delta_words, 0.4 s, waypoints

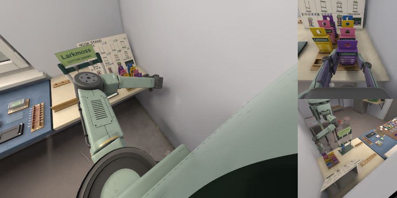R -67 527 637, -48 50 72, 83 0 56, 51. Base. Camera 591, 0 77 63, 100 0 0

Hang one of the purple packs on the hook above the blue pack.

R left 4 up 22 near 3 close 2
